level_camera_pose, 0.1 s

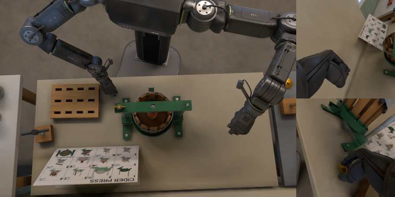R -191 1315 330, 0 100 0, 54 0 -84, 27, tips 13 20 104, 20 59 106, 5 59 105, -8 34 56, -18 33 50. L 292 906 94, -5 99 -9, 55 10 83, 0, tips 18 -37 67, 15 -40 105, 5 -37 62, -8 -34 55, -19 -32 50. Base. Camera 2048, 0 98 21, 100 0 0
R452829333500600500554500416027t500500500i500500500m500500500r500500500l500500500 L573727274495599491555510583000t500500500i500500500m500500500r500500500l500500500 B500500500

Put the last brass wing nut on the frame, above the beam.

R452829333500600500554500416017t500505500i500494500m500495500
